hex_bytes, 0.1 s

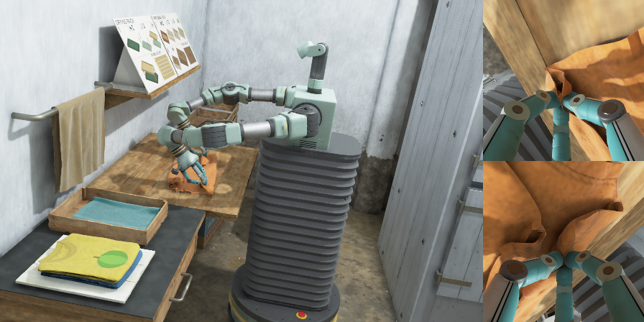R -101 750 2052, 62 78 -8, 79 -62 4, 2, tips 0 -9 147, 7 5 148, -7 5 148. L -76 756 1722, 65 76 -8, -76 65 -5, 1, tips 0 7 147, 7 -6 148, -7 -7 148. Base. Camera 1593, 4 35 94, 99 -11 0

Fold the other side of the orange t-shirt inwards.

8027FC7FB800800800BAF8008008008008008008008008008058027FE800800800BC9800800800800800800800800800800800800
